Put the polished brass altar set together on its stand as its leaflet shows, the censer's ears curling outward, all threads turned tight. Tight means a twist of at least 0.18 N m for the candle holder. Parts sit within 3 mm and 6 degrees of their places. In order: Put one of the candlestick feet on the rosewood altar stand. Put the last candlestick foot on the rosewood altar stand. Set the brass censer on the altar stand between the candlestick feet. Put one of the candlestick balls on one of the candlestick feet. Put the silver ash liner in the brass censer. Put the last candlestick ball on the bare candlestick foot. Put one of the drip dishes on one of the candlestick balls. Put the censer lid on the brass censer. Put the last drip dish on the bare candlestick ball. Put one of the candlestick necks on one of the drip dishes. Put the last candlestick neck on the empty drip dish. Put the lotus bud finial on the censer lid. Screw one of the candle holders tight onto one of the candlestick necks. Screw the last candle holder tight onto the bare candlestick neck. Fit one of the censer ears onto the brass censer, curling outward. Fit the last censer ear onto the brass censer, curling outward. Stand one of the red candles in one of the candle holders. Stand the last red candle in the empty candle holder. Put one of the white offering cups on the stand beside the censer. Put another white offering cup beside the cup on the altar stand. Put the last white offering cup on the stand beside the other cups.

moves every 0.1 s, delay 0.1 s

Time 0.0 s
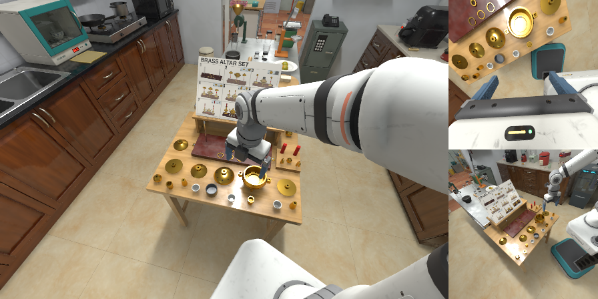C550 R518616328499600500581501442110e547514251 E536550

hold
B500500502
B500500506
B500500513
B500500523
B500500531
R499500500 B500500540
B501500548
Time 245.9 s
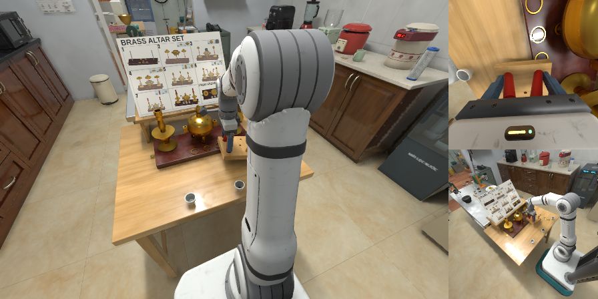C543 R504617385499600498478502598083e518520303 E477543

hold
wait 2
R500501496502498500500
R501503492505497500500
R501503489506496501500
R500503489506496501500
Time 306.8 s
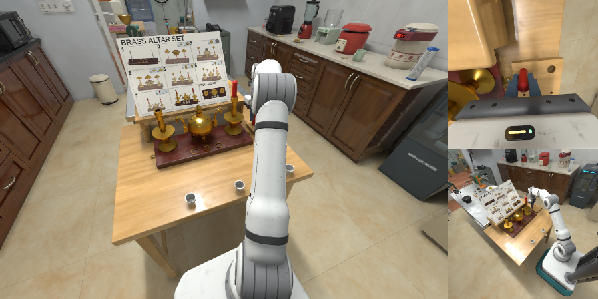C543 R538623438499600500593501536019e530547347 E477543

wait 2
R500496499
R500492499
R500490500
R500491500
R500491500
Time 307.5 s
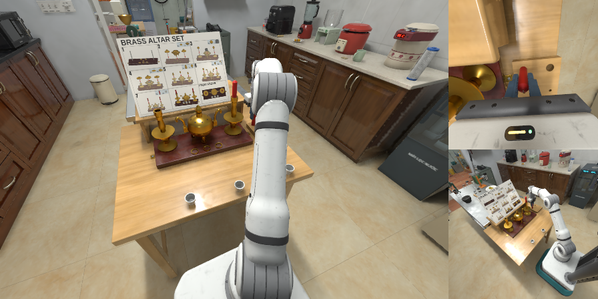C543 R538620438499600501593501536019e530546346 E477543

R500491500
hold
R500498500
hold
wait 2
R500490500
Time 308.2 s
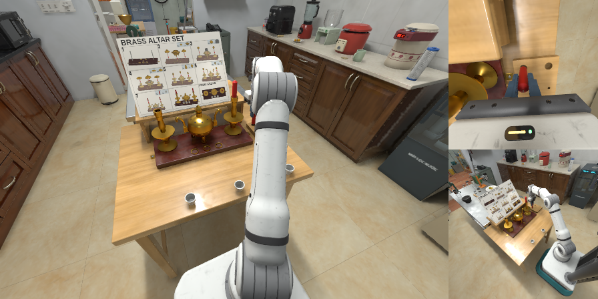C543 R538617438499600500593501536019e530546346 E477543

R500477499
R498462498
R497452497
R495446494
R492446491
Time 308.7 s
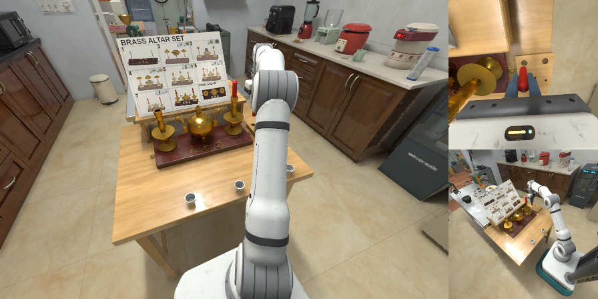C543 R537602437499600501593500536019e530544344 E477543

R487447487
R483450482
R477457475
R472465470
R467475464
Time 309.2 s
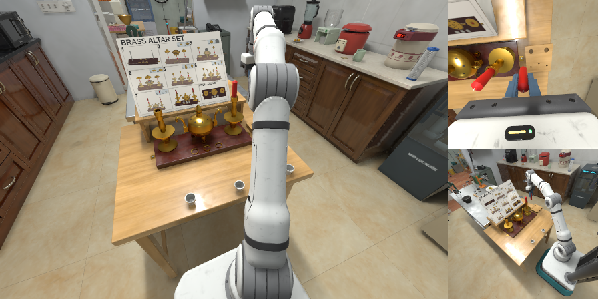C543 R528573427499600501593500536019e525535334 E477543

R463485461
R460493461
R458497463
R456499466
R453499469
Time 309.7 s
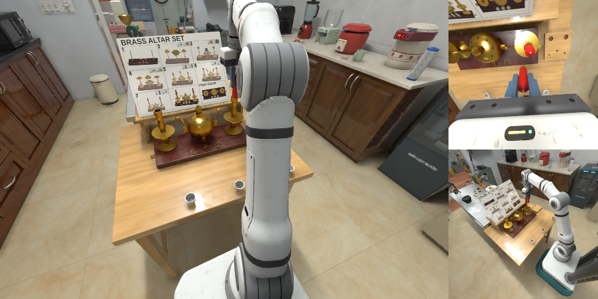C543 R509568408499600501593500536019e519525317 E477543

R450499475
R448499480
R446500485
R445500490
R444499496
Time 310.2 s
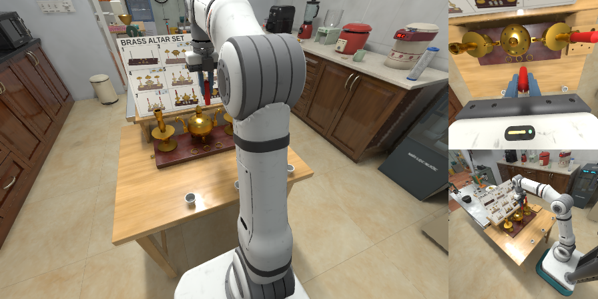C543 R482567395500600500593500536019e512522308 E477543

R443499499
R443500501
R444501502
R447503503
R452505502
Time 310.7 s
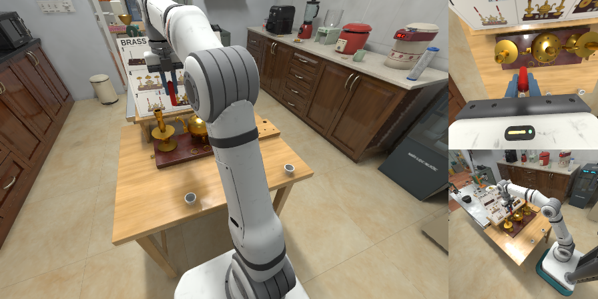C543 R452567394499600500593500536019e499528316 E477543

R467509501
R483512501
R495508501
R499503500
hold
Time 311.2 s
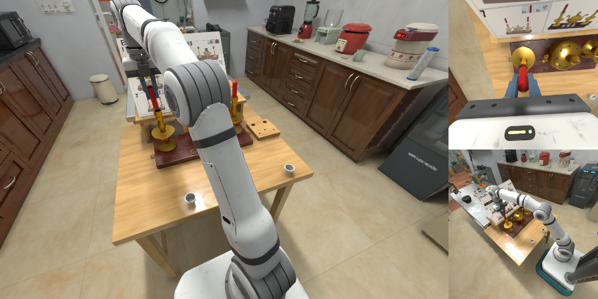C543 R437572395499600500593501536019e490533321 E477543

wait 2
R500501500
R500502499
R500504499
R500504500
R500504500
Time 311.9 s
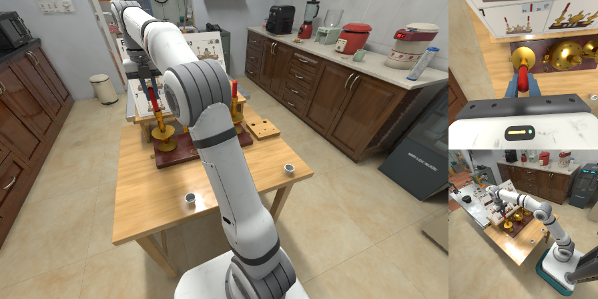C543 R437573395499600500593501536019e490533321 E477543

R501505500
R501505500
R500505500
R500504499
R500504499
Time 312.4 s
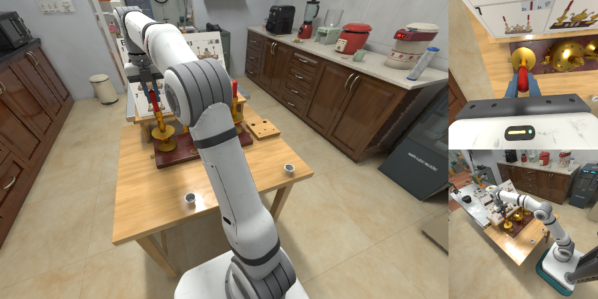C543 R437575395499600500593501536019e491533320 E477543

R500505500
R500504500
R500504500
R500505500
R500504499
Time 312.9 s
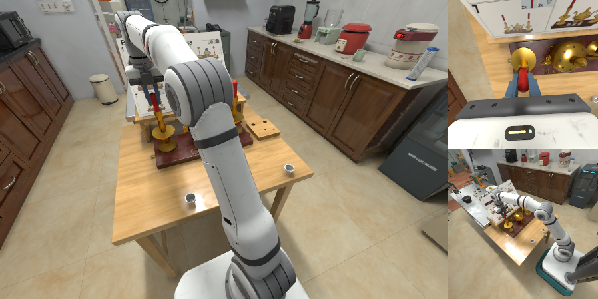C543 R437578395499600500593501536019e491532320 E477543

hold
R500500500500500500500
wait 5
R500500500500500500513
hold
hold
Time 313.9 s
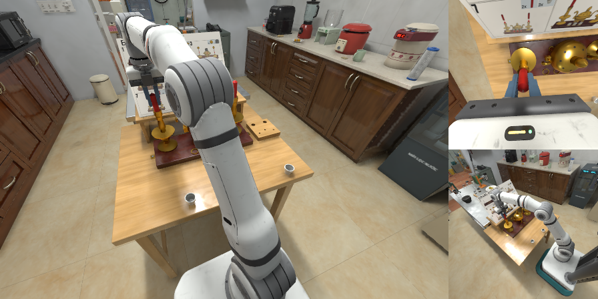C543 R437578395499600500593501536019e491532320 E477543

hold
hold
hold
R500491499
R500480499
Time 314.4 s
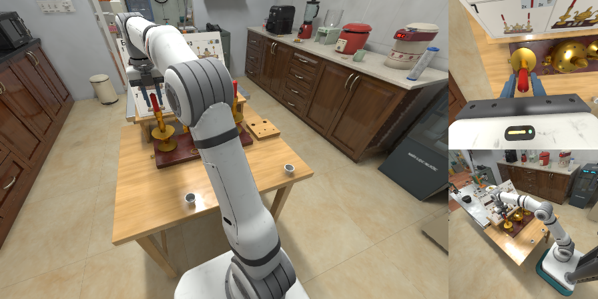C543 R437578395499600500593501536032e491532320 E477543

R500471500
R500469499
R503476495
R506488489501500500504
R511504480
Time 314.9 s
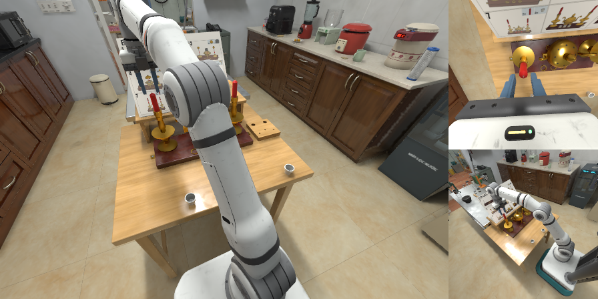C543 R438565393499600501593501536032e491532319 E477543

R515516470502500501503
R519525465503500501500
R520529463503500501500
R520531463502500501500
R520530463502500501505
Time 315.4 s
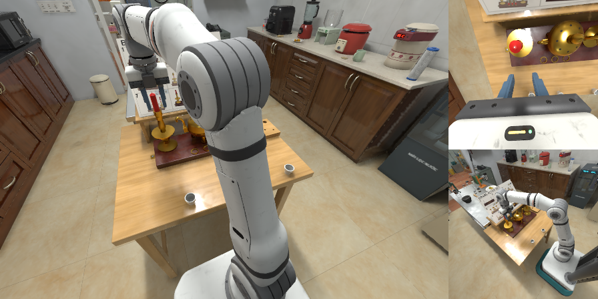C543 R446576377497600505593501536038e506520298 E477543

R520530463502500500500
R519531463502500500500
R519531463502500501500
R520531463502500501505
R520531463502500501500
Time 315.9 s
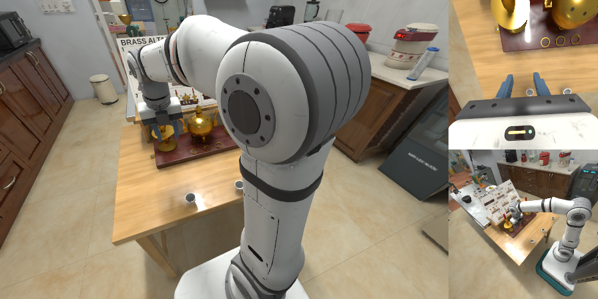C543 R457593357495599510593501536047e519516280 E477543

R519531463502500501500
R520531463502500501500
R520531464502500501504
R518531466502500501500
R516531469502500500500
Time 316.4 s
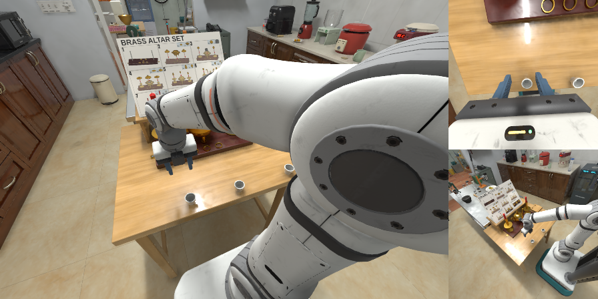C543 R467609339494599514593501536052e529516268 E477543

R512527478501500500500
R507520487
R503510495500500500500
hold
R500500499
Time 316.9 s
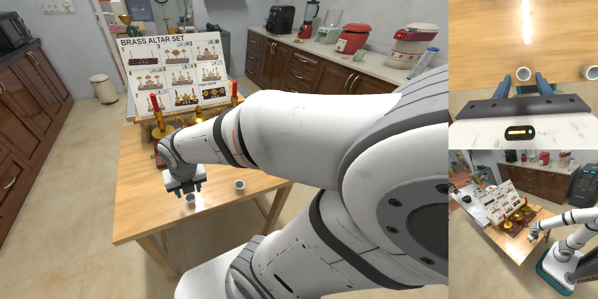C543 R472621329493598516593501536052e534517264 E477543

hold
R500500500
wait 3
R500505500
R500511500
R500517501
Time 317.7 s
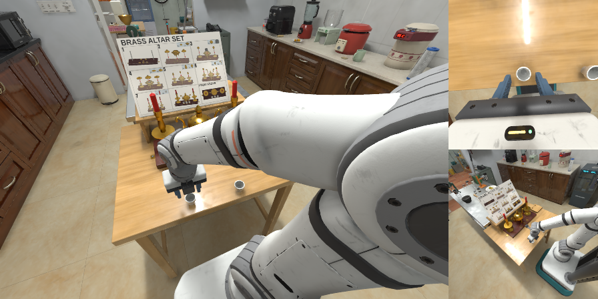C543 R472623329493598516593500536052e533516265 E477543

R500519501
R500516500
R500512500
R500506500
hold
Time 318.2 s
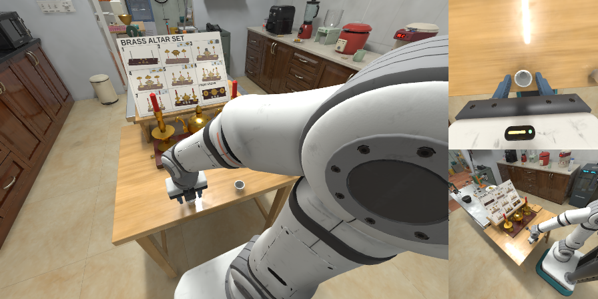C543 R472631329493598516593500536052e529516269 E477543

hold
R500500500500500500460
R500500500500500500460
R500500500500500500460
R500500500500500500460
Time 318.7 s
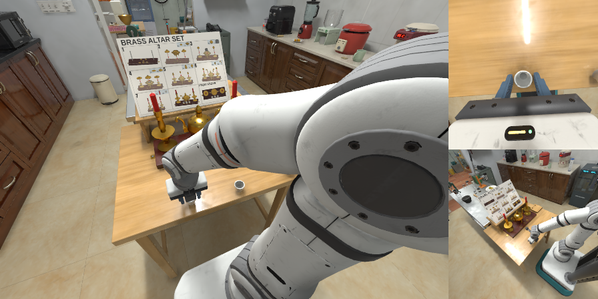C543 R472631329493598516593500536040e529516269 E477543

hold
hold
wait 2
R500492501
R499483504
R499480516
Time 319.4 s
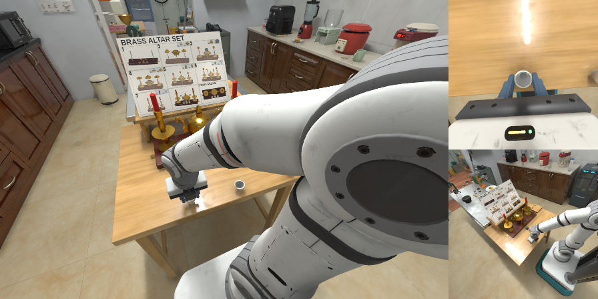C543 R472628330493598516593501536037e530516268 E477543

R498481531
R497485545
R497489552
R498493555501500500500
R497494555
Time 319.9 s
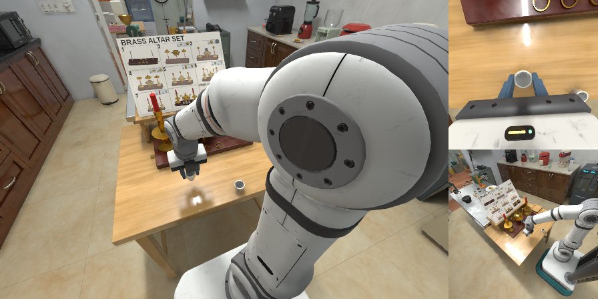C543 R471621350493599515593501536037e523515275 E477543

R497494555
R497494555
R497497552
R497501546
R498507531
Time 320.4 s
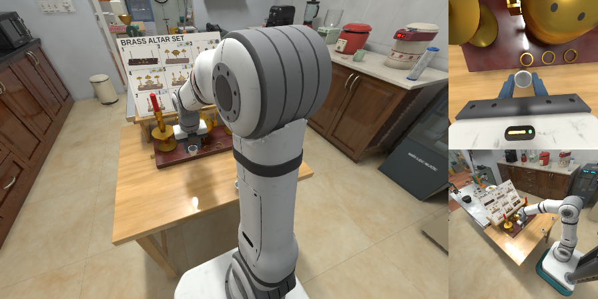C543 R469618379493598516593501536037e513518294 E477543

R499510516
R499507506
hold
hold
hold
